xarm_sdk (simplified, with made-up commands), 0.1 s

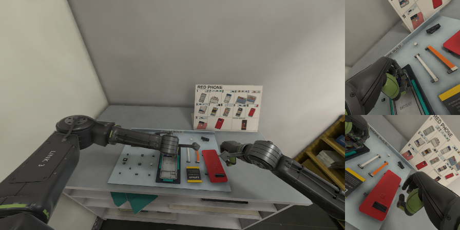R 425 -215 71, 1 1 -100, 99 14 1, 5, tips 17 33 106, 18 61 108, 6 44 75, -10 40 66, -21 39 60. L 475 21 29, 0 0 -100, -100 0 0, 6, tips 18 -32 106, 18 -62 108, 6 -43 71, -10 -41 62, -22 -39 57. Base. Camera 109 5 561, 79 6 -61, 7 -100 0
right.set_servo_cartesian([425.2, -214.9, 70.6, 179.5, -0.3, 98.2])
right.set_gripper_position(42)
right.move_thumb(17.5, 32.7, 106.0)
right.move_index(18.1, 61.4, 107.8)
right.move_middle(6.3, 43.7, 74.5)
right.move_ring(-9.8, 40.1, 66.3)
right.move_little(-21.3, 38.7, 59.7)
left.set_servo_cartesian([475.3, 21.5, 28.9, -179.8, 0.0, -90.0])
left.set_gripper_position(51)
left.move_thumb(17.7, -31.8, 106.3)
left.move_index(18.3, -62.2, 107.9)
left.move_middle(6.4, -43.0, 71.3)
left.move_ring(-9.6, -41.0, 62.4)
left.move_little(-21.7, -39.5, 56.7)
base.move(0.0, 0.0, 0.0)

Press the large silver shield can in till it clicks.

right.set_servo_cartesian([425.2, -214.7, 70.7, 179.5, -0.3, 98.2])
right.set_gripper_position(44)
right.move_thumb(17.5, 32.6, 106.0)
right.move_index(18.0, 61.6, 107.8)
right.move_middle(6.0, 43.9, 74.3)
right.move_little(-21.5, 38.7, 59.3)
left.set_servo_cartesian([473.6, 26.3, 36.0, -179.8, 0.0, -89.9])
left.set_gripper_position(50)
left.move_thumb(17.7, -32.0, 106.3)
left.move_index(18.3, -61.8, 107.9)
left.move_middle(6.4, -43.1, 72.7)
left.move_ring(-9.6, -41.0, 64.1)
left.move_little(-21.1, -39.1, 58.8)
